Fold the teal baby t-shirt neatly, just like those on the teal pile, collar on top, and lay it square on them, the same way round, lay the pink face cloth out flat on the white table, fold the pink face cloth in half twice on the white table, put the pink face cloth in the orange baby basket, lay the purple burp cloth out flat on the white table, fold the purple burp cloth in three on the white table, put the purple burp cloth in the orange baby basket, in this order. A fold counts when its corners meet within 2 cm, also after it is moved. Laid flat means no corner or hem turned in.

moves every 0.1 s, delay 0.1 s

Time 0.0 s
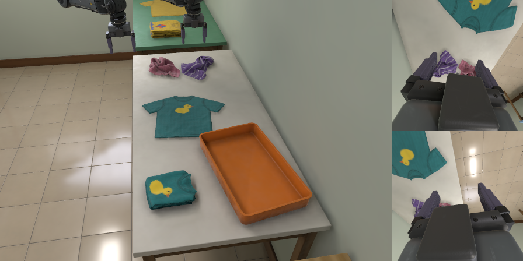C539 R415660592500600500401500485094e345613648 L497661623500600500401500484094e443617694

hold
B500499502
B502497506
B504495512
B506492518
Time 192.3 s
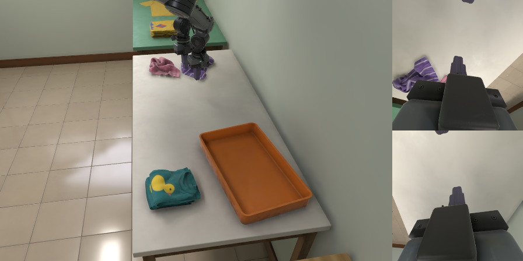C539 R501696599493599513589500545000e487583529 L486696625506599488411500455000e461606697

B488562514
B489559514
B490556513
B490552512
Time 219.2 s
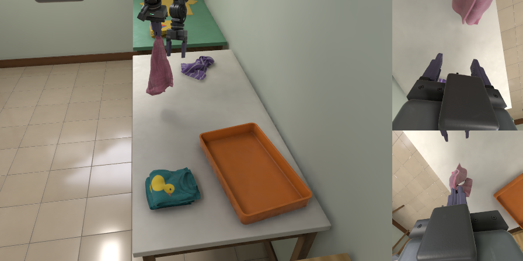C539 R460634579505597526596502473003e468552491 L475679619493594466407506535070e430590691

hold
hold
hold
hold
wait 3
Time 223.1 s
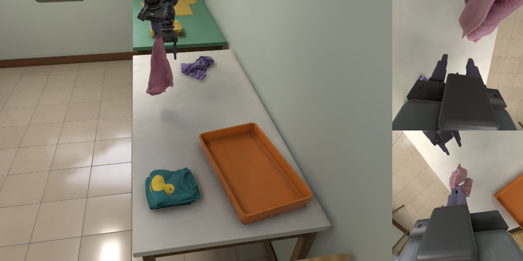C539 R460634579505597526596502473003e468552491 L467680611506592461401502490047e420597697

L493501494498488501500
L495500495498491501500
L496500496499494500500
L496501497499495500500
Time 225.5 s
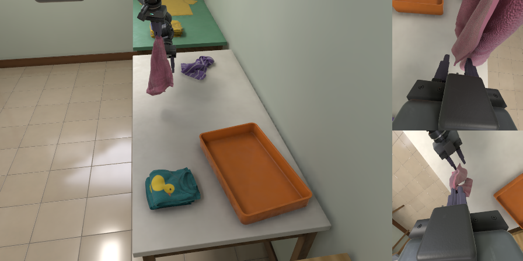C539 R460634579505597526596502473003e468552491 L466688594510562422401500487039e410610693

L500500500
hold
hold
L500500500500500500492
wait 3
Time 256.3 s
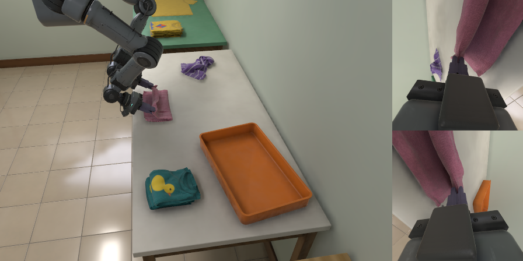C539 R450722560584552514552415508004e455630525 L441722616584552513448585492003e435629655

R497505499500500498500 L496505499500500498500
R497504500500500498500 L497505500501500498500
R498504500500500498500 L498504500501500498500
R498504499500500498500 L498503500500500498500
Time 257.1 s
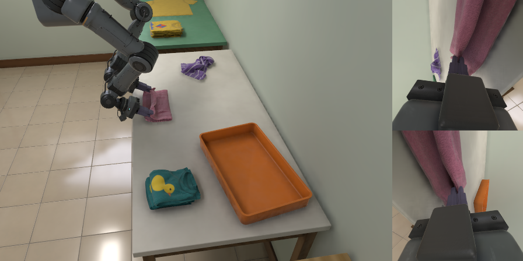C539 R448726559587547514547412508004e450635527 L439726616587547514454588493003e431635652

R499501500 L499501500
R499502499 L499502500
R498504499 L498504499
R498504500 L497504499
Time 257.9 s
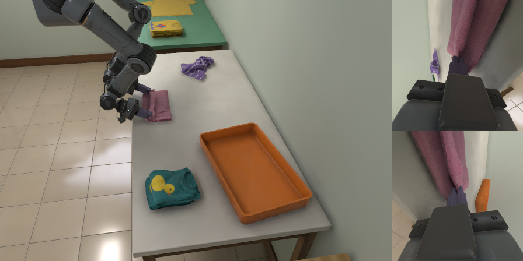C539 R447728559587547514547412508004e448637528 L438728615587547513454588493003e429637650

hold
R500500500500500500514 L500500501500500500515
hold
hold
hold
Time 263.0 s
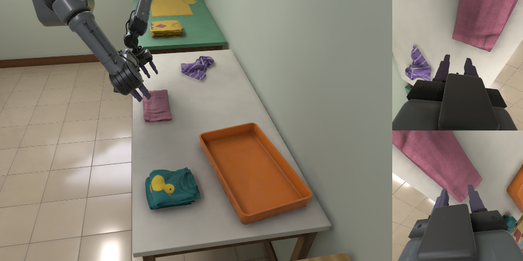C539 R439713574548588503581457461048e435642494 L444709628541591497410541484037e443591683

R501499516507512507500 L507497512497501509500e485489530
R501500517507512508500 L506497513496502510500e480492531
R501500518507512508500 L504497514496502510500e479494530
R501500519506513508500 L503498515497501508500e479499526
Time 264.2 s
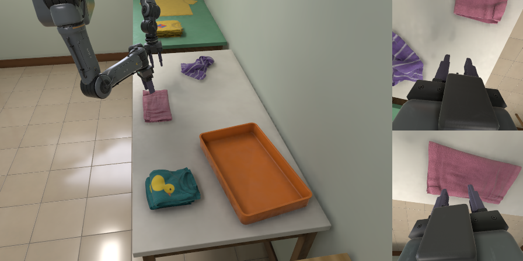C539 R441717599518598499550490414048e403660517 L446708649514598485402511484037e418589712

R502510519502513506500 L499500516498500503500e482504510
R501510516501513506500 L499501514498500504500e487503507
R501509514501513506500 L499500512498500504500e489504505
R501509511501512506500 L499500509499500503500e492502504
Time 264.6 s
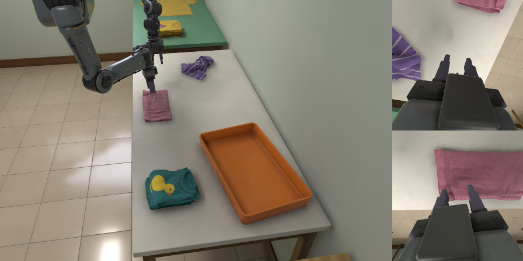C539 R442722607509600498533496406048e402660528 L446708656508598481401505484037e410591717

R500508508501511505500 L499500506499500503500e496501502
R500507504501509504500 L499500503e497500502
R499507503501507503500 L499500501499500502500
R499507501
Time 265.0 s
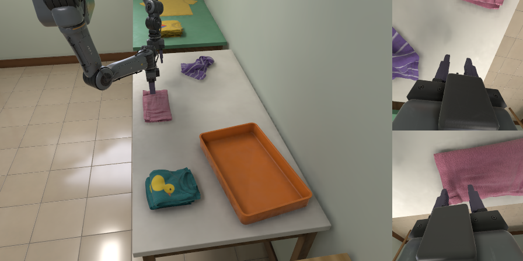C539 R442725610501600499518499402048e400660534 L445708659504598480401501484037e407591718

R501506501 L501500500
R501506500
R500505500
R500505500
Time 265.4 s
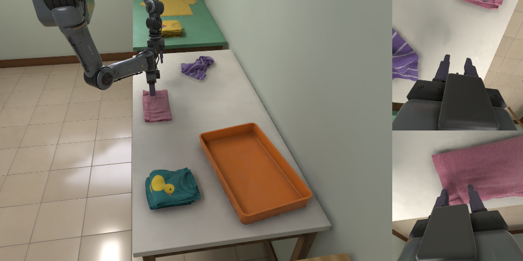C539 R442728611500600499516499401048e401660534 L446708659503598479401500484037e408591718

R500505500
R500504500
R500504501
R500504501
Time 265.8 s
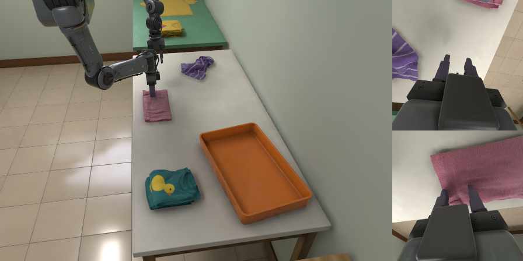C539 R442730611500600499516499401048e402660534 L445708659503598479401500484037e408591718

R500503500
R500503499
R500503500
R500503500
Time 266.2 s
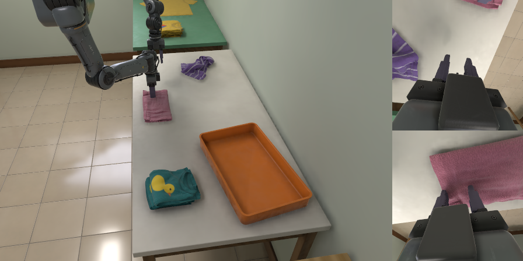C539 R442732611500600499516499401048e403659534 L445708659503598479401500484037e408591718

R500503500
hold
hold
R500503500
R500504500
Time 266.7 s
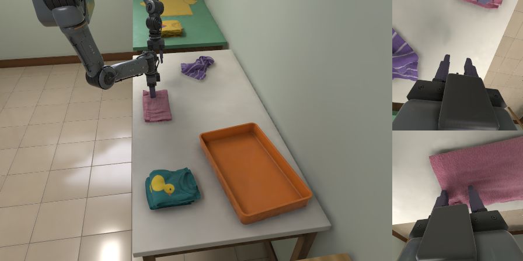C539 R442732611500600499516499401048e403659534 L445708659503598479401500484037e408591718

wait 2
R500503500500500500497
R500503500501500500496
R500503499501500500508
hold
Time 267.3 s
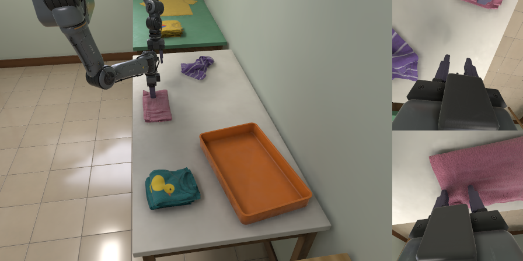C539 R442732611500600500516500401048e403659534 L445708658503598479401500484037e408591718

hold
hold
R500503500500500500497
hold
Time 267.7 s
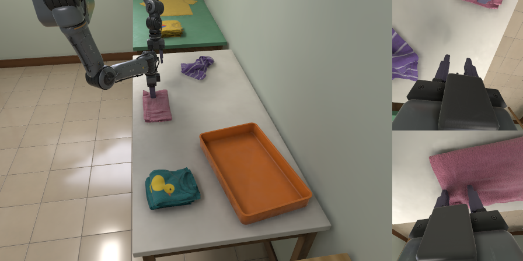C539 R442732611500600500516500401046e403659534 L445708659503598479401500484037e408591718

hold
hold
R499503499500500500508
R499503499500500500497
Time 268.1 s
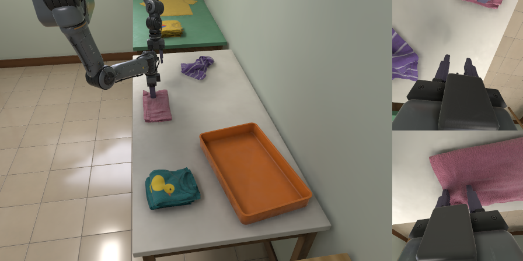C539 R442732611500600500516500401042e403659534 L446708659503598479401500484037e408591718

hold
hold
hold
R499503499499500500497
hold
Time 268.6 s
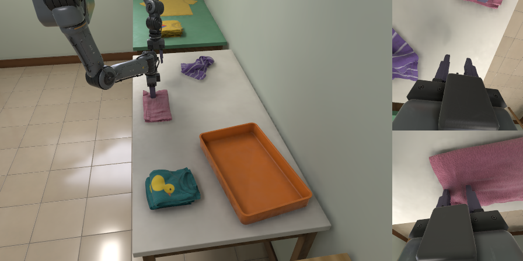C539 R442732611500600500516500401037e403659534 L446708659503598479401500484037e408591718

R499503499500500501497
hold
R499503499500500500497
hold
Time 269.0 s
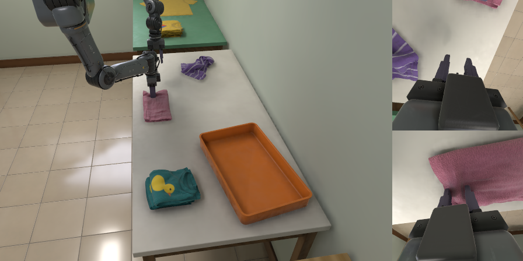C539 R442732611500600500516500401032e403659534 L446708659503598479401500484037e408591718

R499503499500500500497
hold
R499503499500500500497
hold
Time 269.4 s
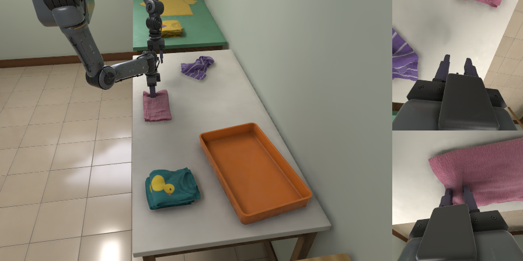C539 R442732611500600500516500401027e403659534 L446708659503598479401500484037e408591718

R499503500500500500497
hold
R499503499500500500497
hold
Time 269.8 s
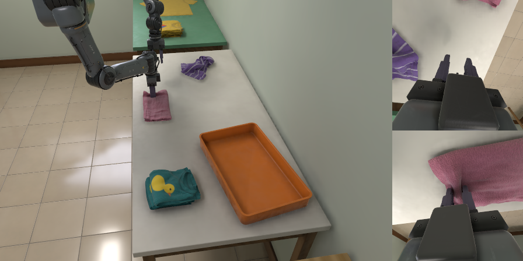C539 R442732611501600500516500401022e403659534 L446708659503598479401500484037e408591718

R499503499500500501497
hold
R499503500500500500497
hold
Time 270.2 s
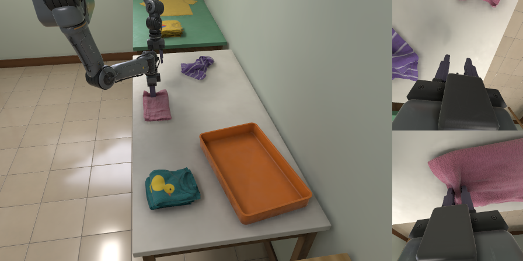C539 R442732611500600500516500401018e403659534 L446708659503598479401500484037e408591718

R499503499500500500497
hold
R499503499500500500497
hold
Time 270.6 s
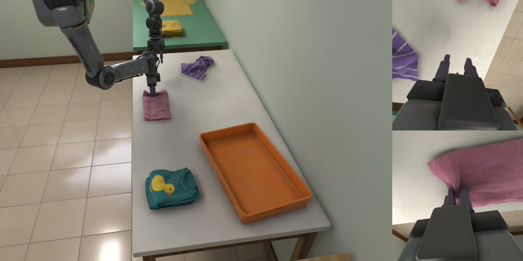C539 R442732611500600500516500401015e403659534 L446708659503598479401500484037e408591718

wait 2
R499503498
hold
R499503497
hold
R499503496
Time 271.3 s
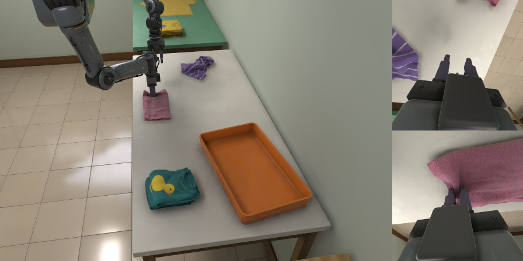C539 R442732611500600500516500401014e403660533 L446708659503598479401500484037e408591718

R499503495
R500503495
R500503495
R500503495
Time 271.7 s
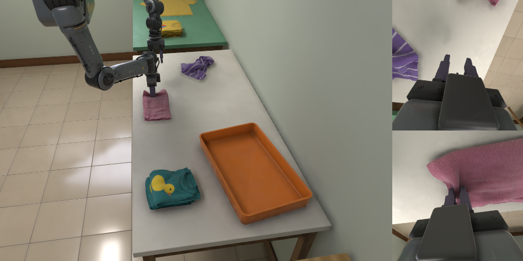C539 R442732610500600501516501401014e403660533 L445708659503598479401500484037e408591718

R500503494
R500503494
R500503494
R500503494
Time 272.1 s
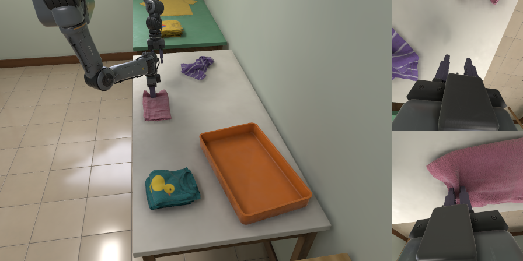C539 R442732609500600501516501401014e402660532 L445708659503598479401500484037e408591718

hold
R500503495
R500503495
R500503495
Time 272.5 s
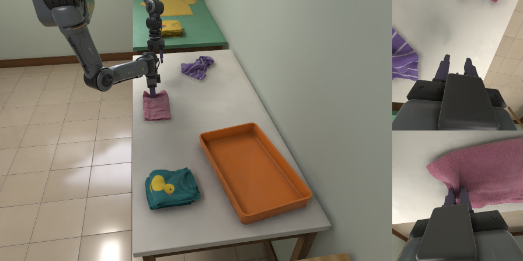C539 R443732608500600501516501401014e402660531 L445708659503598480401500484037e408591718

R499503495
R499503495
hold
R500503496
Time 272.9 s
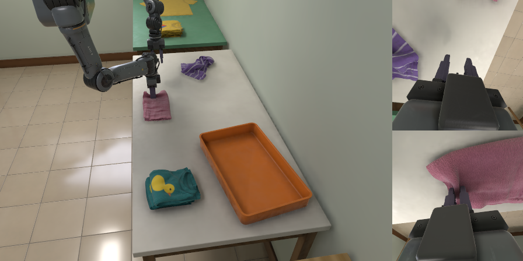C539 R443732607500600501516501401014e402660531 L446708659503598479401500484037e408591718

hold
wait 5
R499503497499500500495e505499500
Re510498501
Re513497502
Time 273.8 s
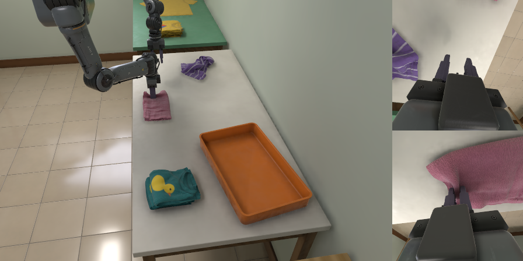C539 R443732607501600500516500401014e402660530 L445708659503598480401500484037e408591718

R499503497499500501504e515497502
R499504498499500501504e517496502
R499503498e518495502
Re519495501
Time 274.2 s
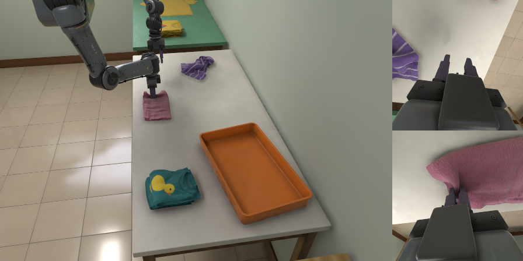C539 R443732607501600500516500401012e408659531 L446708659504598480401500484037e408591718

R499502498501501501500
R499500498
R499498498502500501500
R499497499503500500500
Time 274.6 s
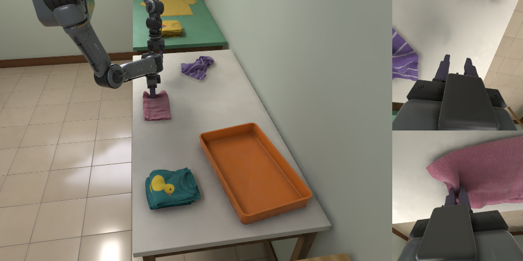C539 R443732607500600501515502401012e412658531 L445708659503598479401500484037e408591718

R500495498504500500500
R500493498504500501500
R500490498505500501500
R501488497507500501500e495502490
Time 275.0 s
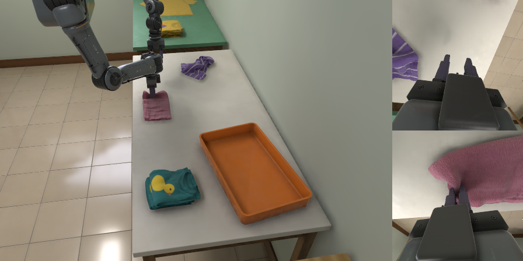C539 R443730606499600507516507401012e411658528 L445708658503598479401500484037e408591718

R501487494510500502500
R501486492513500503500
R501484489515500503500
R502484486516500502500e494499465
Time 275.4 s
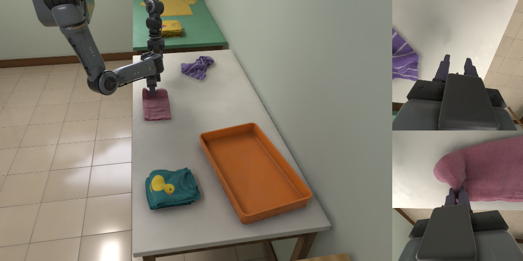C539 R443724604496598521515522404012e407660521 L446708659504598479401500484037e408591718

R503487485516500502500e495497463
R503490485515500503500e492497468
R502493486513500503500
R502495487512500502500
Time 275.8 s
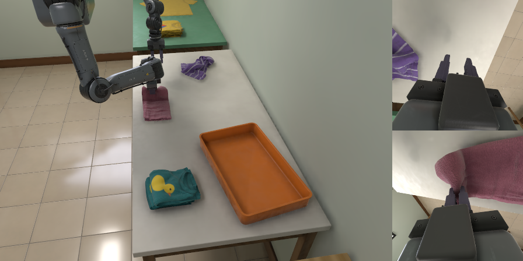C539 R444718597493590544514544411011e404659507 L446708658504598479401500484037e408591718

R502497489510500501504
R501498490508500501500
R502498492506500501500
R502499493505500501500
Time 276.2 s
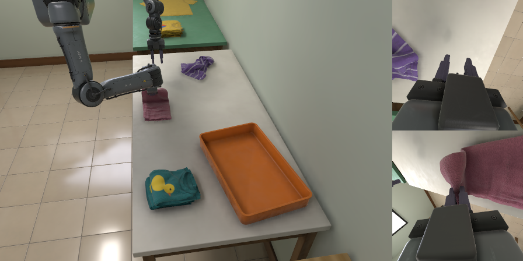C539 R445716592491582557513558419011e400658499 L445708658503598479401500484037e408591718

hold
R500500499
R500500500
hold
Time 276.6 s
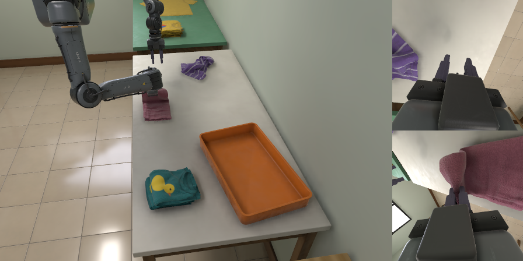C539 R445716590490579560512561422011e399657497 L445708659503598479401500484037e408591718

hold
hold
hold
hold
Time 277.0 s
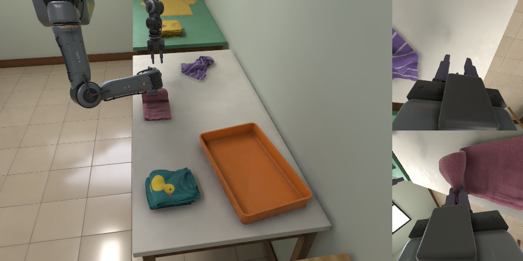C539 R445716590490579560512561422011e399657497 L445708659503598479401500484037e408591718

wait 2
R500500498502500500500
R501500495504500500500
R501501492505500501500
R501501491506500501500
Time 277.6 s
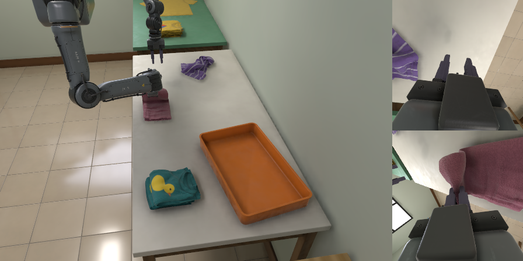C539 R446716589490577563512564424011e398657495 L445708659503598479401500484037e408591718

R501502490507500501500
R502503487508500502500
R502503485510500502500
R502505484512500502500 L500500500
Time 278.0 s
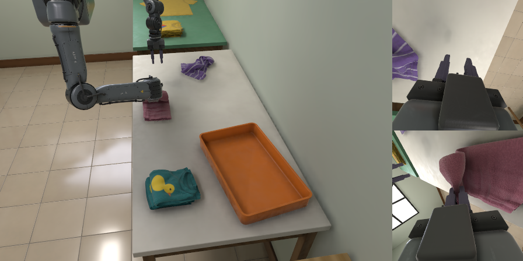C539 R446717583488569572511573432011e396656492 L445708659503598479401500484037e408591718

R502507484512500502500
R503509484511500502500
R504510485511501502500
R503509487510501502500
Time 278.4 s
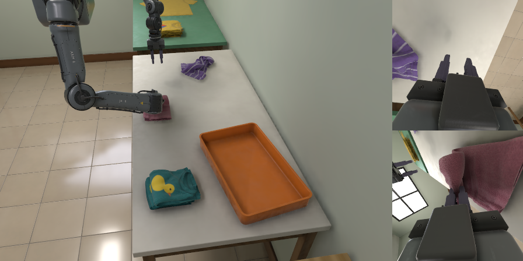C539 R447720576487555583509584446011e396654488 L445708659503598479401500484037e408591718

R501508491507500501500
R501508494504500500500
R501506496503500500500
R500505497503500501500
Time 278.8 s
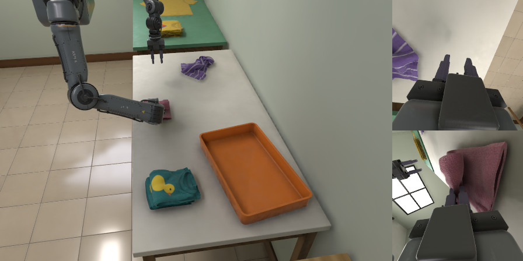C539 R448724573487546588507589455011e399654489 L445708659503598479401500484037e408591718

R499504498502500501500
R500503499502500500500
hold
hold
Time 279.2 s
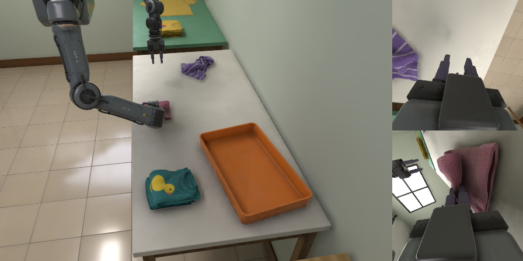C539 R448725572486543589507590458011e401654489 L445708659503598479401500484037e408591718

hold
R500500500500500500517
hold
hold
hold
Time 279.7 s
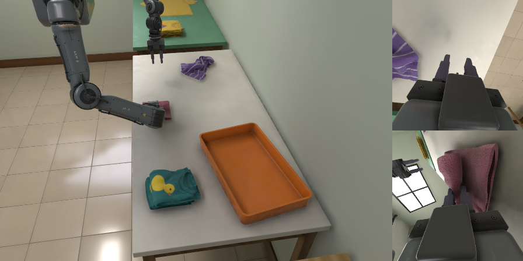C539 R448725572486543589507591458025e401654489 L445708659503598479401500484037e408591718

R500500500501500501500
hold
R500499499
R500499498e502497496
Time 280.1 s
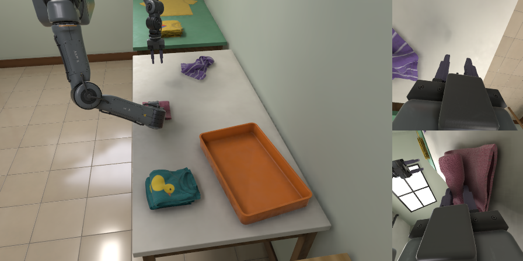C539 R448725572486542590506591459028e401654490 L445708659503598479401500484037e408591718

R500499496e503496492
R502498493e503496491
R502496489
R502494485499500500500
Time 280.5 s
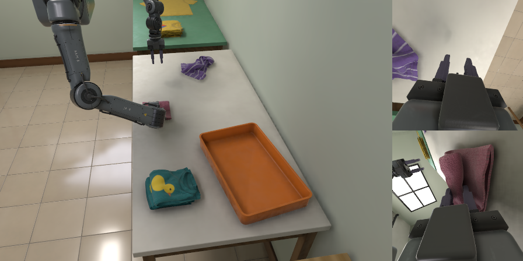C539 R449724569486542590506591459028e402653487 L445708659503598479401500484037e408592718

R501493484495500499500
R501492485492500498500
R501491486491500498500
R502489486491500499500
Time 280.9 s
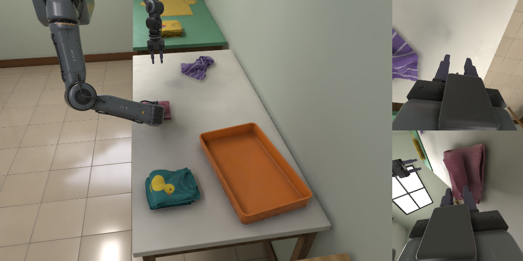C539 R449721563487549586508587451028e400650481 L445708659503598479401500484037e408591718

R501488487492500499500
R500488488493500499500
R499490490494500499500
R500491492495500499500
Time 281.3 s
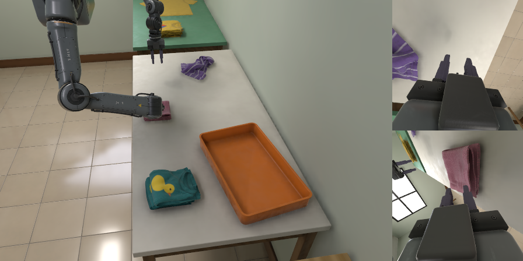C539 R449716557488560579509580441028e396647475 L445708659503598479401500484037e408591718

R501492494496500499500
R500494494497500500500
R500497497498499500500
hold
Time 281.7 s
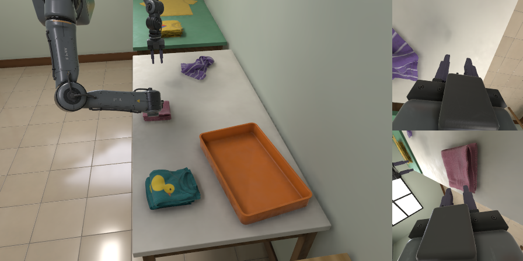C539 R450713554488564576510576436028e395645472 L445708659503598479401500484037e408591718

R500500500500500500500
R499500500
R500500500500500500490
R501500501498500500500
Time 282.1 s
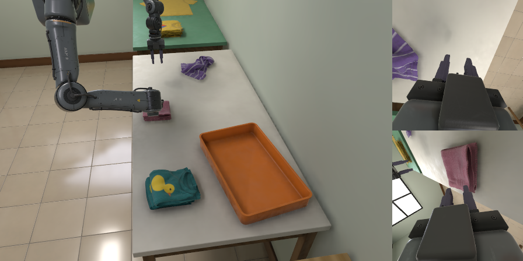C539 R450713554488565575510576436028e396645471 L445708659503598479401500484037e408591718

R500501502496500499500
R499501503495500499500
R499501503494500499500
R501502503493500499500
